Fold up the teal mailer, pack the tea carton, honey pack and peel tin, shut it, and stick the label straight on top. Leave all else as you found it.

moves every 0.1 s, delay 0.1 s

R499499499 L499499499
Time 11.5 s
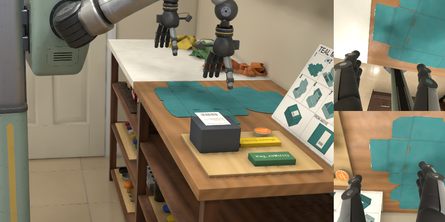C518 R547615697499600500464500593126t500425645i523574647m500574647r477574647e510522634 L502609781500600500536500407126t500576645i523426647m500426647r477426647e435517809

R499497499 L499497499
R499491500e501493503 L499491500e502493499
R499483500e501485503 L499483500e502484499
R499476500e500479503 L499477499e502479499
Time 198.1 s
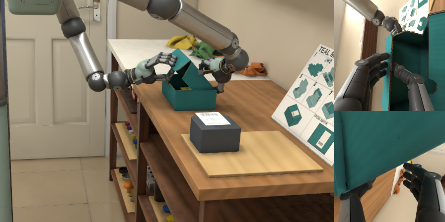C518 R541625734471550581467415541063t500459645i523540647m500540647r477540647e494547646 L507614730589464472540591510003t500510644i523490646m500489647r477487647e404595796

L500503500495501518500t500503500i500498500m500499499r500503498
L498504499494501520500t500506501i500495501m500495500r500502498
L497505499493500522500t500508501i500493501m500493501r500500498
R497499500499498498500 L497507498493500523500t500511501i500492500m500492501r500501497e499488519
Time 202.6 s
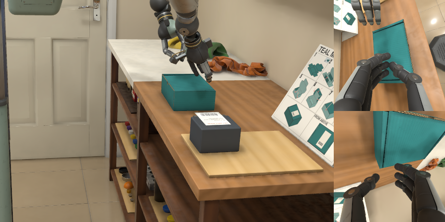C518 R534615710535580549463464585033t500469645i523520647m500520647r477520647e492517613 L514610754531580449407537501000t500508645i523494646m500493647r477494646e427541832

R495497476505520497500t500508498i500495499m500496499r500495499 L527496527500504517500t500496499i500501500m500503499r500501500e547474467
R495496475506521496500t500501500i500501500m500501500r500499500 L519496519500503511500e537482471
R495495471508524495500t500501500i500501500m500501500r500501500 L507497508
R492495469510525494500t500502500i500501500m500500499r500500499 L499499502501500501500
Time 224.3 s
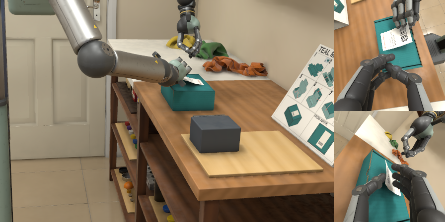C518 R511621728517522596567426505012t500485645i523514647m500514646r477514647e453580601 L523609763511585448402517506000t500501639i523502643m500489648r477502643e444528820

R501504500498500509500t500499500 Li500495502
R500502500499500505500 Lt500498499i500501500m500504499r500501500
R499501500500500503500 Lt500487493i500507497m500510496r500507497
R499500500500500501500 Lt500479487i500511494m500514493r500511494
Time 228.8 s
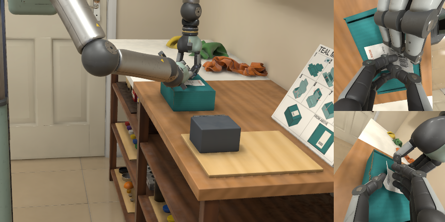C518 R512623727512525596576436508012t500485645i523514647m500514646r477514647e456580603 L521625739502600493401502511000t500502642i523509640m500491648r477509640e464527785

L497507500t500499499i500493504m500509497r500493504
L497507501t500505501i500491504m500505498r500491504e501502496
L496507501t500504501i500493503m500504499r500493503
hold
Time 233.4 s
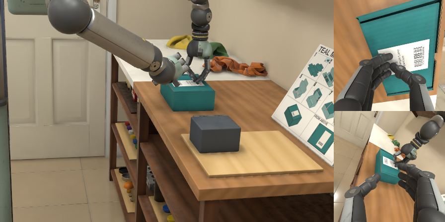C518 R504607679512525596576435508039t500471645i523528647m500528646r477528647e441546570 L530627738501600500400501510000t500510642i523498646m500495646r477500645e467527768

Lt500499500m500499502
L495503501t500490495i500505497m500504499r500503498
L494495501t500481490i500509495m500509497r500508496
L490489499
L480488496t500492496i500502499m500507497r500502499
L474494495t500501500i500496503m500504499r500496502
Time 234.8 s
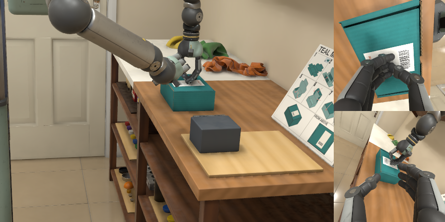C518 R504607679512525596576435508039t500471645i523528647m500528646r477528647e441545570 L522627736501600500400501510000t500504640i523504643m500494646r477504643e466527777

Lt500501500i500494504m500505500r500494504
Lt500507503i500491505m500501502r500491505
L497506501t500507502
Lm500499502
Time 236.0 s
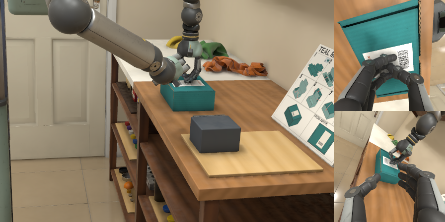C518 R505607679512525596576436508039t500471645i523528647m500528646r477528647e441546570 L521627736500600500400500510000t500502638i523507641m500492647r477507641e466526777

L470494493t500509504i500491504m500501501r500491505
L479502496r500494503
L492507499t500499500i500499500m500503499r500499500
L498509500t500487493i500507496m500509495r500507496
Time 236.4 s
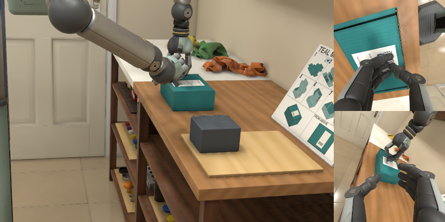C518 R504606679512525596576435508039t500471645i523528647m500528646r477528647e441545570 L512624734500600500400500510000t500509641i523499645m500492648r477499646e465524784

L499508501t500479488i500511494m500514493r500511494
L498508501t500482490m500512494
L497507501t500492496i500502500m500509497r500502500
L497507501t500499500i500495503m500505499r500495503
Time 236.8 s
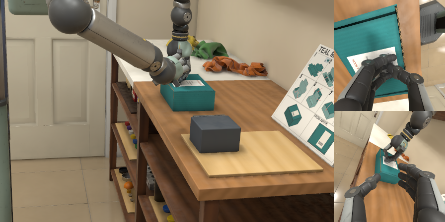C518 R505607679512525596576436508039t500471645i523528647m500528646r477528647e441545570 L512627734500600500400500510000t500502638i523507641m500493646r477507641e465526783

Lt500506503i500491505m500502501r500491505
Lt500509503i500491504m500500501r500491504
hold
Li500497501m500498502
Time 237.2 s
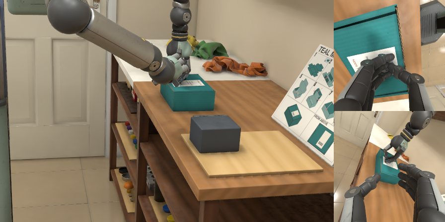C518 R504607679512525596576435508039t500471645i523528647m500528646r477528647e441546570 L512628734501600500400501509000t500506640i523501645m500494646r477501645e465526783

hold
Lt500501500m500498502r500499500
Lt500491496i500505498m500503500r500504498
L496503501t500482490i500510495m500508497r500509496
L496495501t500481489i500511494m500509496r500510495
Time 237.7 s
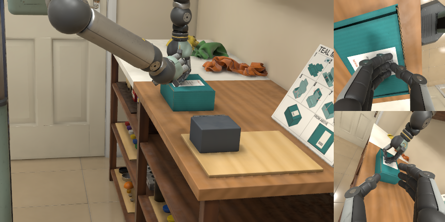C518 R504607679512525596576436508039t500471645i523528647m500528646r477528647e441546570 L512628734501600500400501509000t500510641i523499645m500495645r477500645e465526783

L495482503499502500500t500488492i500505497m500507497r500504497
L493465509497507499500t500503499i500491502m500498500r500491502e494477520
L487459518495511498500t500523505i500479505m500484502r500479505e488472535
L479469531493513498500t500532507i500467505m500475502r500467505e478479549
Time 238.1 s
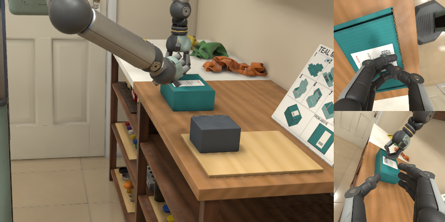C518 R505607679511525596576436508039t500471645i523528647m500528646r477528647e441545570 L511620735501600498401501514000t500501636i523506641m500492647r477506641e464521788

L473481542493514498500t500529506m500479501
L471487546494514497500t500517503i500482501r500482501
L471488546494514497500m500497499
L470488545494513497500t500502501
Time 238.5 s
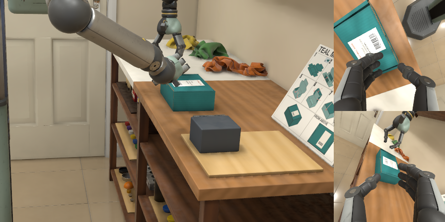C518 R504607679512525596576436508039t500471645i523528647m500528646r477528647e441545570 L501610752504599488406507534043t500530643i523475646m500470648r477475646e451515812

L471488544494513496500t500500501m500501499
L471488545494514496500t500499501m500501499e449494538
L474490540495512497500
L484494523497506498500t500499501m500501500
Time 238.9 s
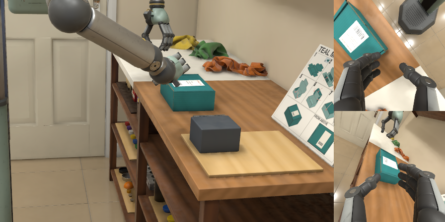C518 R504607679512525596576436508039t500471645i523528647m500528646r477528647e441545570 L490605772506597478416517551045t500532644i523472646m500470647r477472646e430513832

Lt500499500m500501500
Lt500499500
L501500499t500499500
Lt500498500m500501499
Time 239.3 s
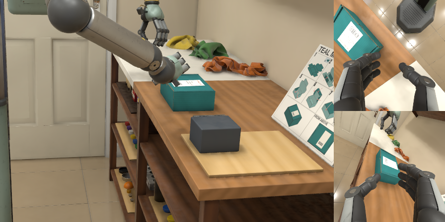C518 R504607679512525596576436508039t500471645i523528647m500528646r477528647e441545570 L486603778506597475419520555043t500531644i523472646m500471647r477472646e424512837

hold
Lm500501500
hold
hold
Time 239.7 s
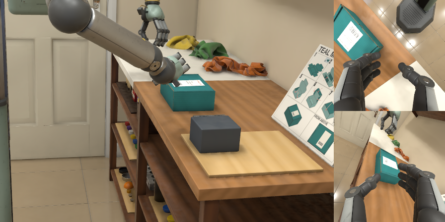C518 R504607679512525596576435508039t500471645i523528647m500528646r477528647e441545570 L486603778506597475419519555040t500530644i523472646m500472646r477472646e424512837

hold
hold
hold
hold
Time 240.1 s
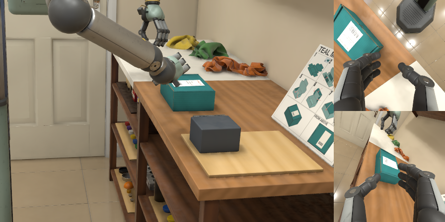C518 R504607679512525596576436508039t500471645i523528647m500528646r477528647e441545570 L486603778506597475419519555040t500530644i523472646m500472647r477472646e424512837

hold
hold
R499499500
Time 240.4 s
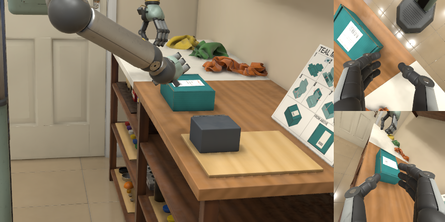C518 R504607679512525596576436508039t500471645i523528647m500528646r477528647e441545570 L486603778506597475419519555040t500530644i523472646m500472647r477472646e424512837

done
